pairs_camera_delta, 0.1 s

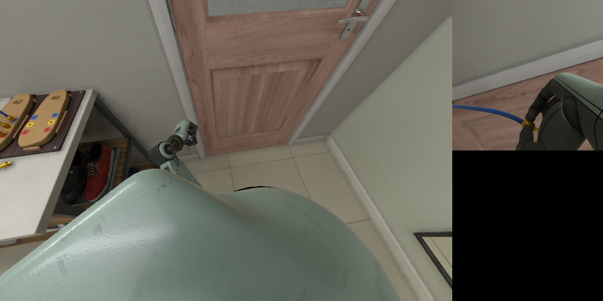R -154 -76 771, 50 10 86, -23 -94 24, 3, tips 22 39 129, 24 68 130, 8 54 76, -14 52 67. Base. Head 43 60. Camera 1267, 0 -50 -87

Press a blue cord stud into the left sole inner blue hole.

position x=+0 y=-10 z=-18 grip=-3 thumb thumb_x=+1 thumb_y=+6 thumb_z=-2 index index_x=+1 index_y=-6 index_z=-3 middle middle_x=+0 middle_y=+0 middle_z=+1 ring ring_x=+0 ring_y=+0 ring_z=+0 | base forward=+0 left=+0 turn_left=+0.0
